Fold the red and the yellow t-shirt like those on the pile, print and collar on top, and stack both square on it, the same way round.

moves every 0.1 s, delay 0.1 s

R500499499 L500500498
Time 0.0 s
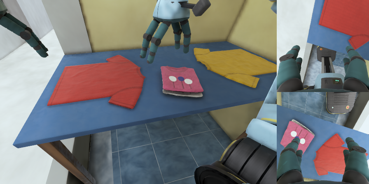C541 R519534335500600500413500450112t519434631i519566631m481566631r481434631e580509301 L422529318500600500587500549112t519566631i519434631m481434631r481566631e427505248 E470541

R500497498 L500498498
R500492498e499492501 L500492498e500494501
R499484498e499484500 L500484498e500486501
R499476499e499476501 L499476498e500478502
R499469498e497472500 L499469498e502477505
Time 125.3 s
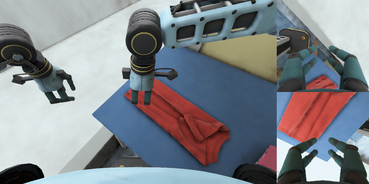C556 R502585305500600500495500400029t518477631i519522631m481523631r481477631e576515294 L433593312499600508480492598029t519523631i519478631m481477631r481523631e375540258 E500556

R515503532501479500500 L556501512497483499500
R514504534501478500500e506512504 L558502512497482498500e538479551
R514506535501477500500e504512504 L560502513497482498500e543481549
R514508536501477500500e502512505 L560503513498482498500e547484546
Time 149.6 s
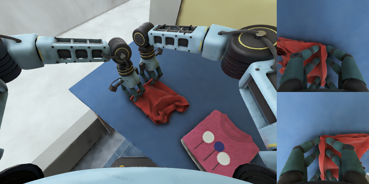C556 R515613345520597484570474433011t519487631i519514631m481515631r481485631e561543305 L495613322521597484430526567014t519513632i519483631m481485631r481514631e415542300 E500556

Rt500505500i500494500m500494500r500505500 Lt500494500i500506500m500506500r500495500
Rt500505500i500494500m500494500r500505500 Lt500494500i500506500m500506500r500494500
Rt500506500i500493499m500493499r500505500 Lt500493499i500507499m500507499r500494499
Rt500506500i500492499m500492499r500506500 Lt500492499i500508499m500509499r500493499
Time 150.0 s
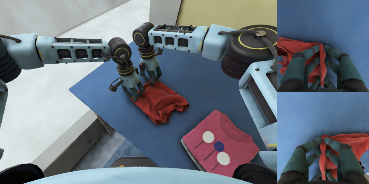C556 R515613345520597484570474433003t519491632i519511632m481512632r481489632e561543305 L495613322521597484430526567007t519508632i519485633m481487633r481511632e415542300 E500556

Rt500505499i500496498m500494498r500507499 Lt500497499i500504498r500493499
Rt500502498m500496498r500508499 Lm500504498r500492499
Rt500509496i500487494m500488495r500510495 Lt500486493i500522490m500521490r500481491
Rt500519490i500471484m500471485r500526485 Lt500475486i500536479m500535477r500467478
Rt500528483i500459471m500459471r500537472 Lt500469479i500545467m500545465r500459466
Rt500531479i500455465m500456466r500541467
R501501499m500457466
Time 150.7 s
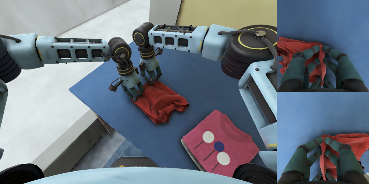C556 R515613345520597484570474433000t519493632i519510632m481510632r481492632e561543305 L495613322521597484430526567002t519504632i519486632m481489633r481507632e415542301 E500556

L500502499
R501502499
hold
L500503499
R501502500
hold
R501503500 L500503499
hold
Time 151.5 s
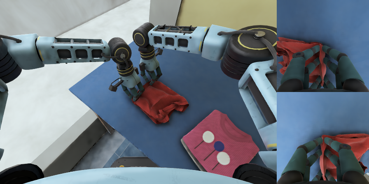C556 R515613345520597484570474433000t518493632i519510632m481510632r481492632e561543305 L495613323521597484430526567002t519504632i519486632m481489633r481507632e415543301 E500556

hold
hold
hold
R501502499
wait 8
R501499499499500501500 L501500499499500502500
R502495499499500503500 L501496498498500504500
R503491498 L502492498499500504500
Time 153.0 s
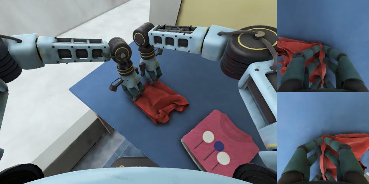C556 R515613345520597484570474434000t518493632i519510632m481510632r481492632e561543305 L495613323520597484430526566002t519504632i519486632m481489633r481507632e415543301 E500556

R503488497501500503500 L503489497501500504500
R503485496502500502500 L503486496502500503500
R504483495503500503500 L503484495502500503500
R505481495503501503500 L504481495502500503500
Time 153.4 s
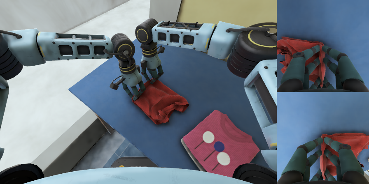C556 R516609344517597484571477433000t518493632i519510632m481510632r481492632e564541304 L495609322516597484429523567002t519504632i519487632m481489632r481507632e417540301 E500556

R505479495503501503500 L505480494503501503500
R506478494503501503500 L506478494503501503500
R507476493503500503500 L507476493503500503500
R508474491503500504500 L508474492503500504500m500543466
